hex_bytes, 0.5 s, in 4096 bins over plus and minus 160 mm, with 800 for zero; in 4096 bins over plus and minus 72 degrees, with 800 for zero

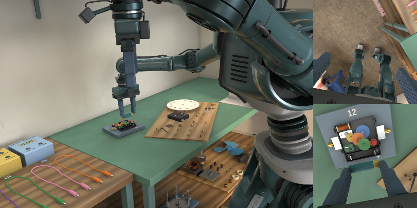R -151 475 1317, 1 100 -1, 78 0 63, 48. L -63 161 694, 0 100 0, -3 0 100, 110. Base. Camera 571, -2 32 95, 100 5 0

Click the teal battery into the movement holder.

80D7DE9D17FE7FF7FAA74800800800800800800000800800800
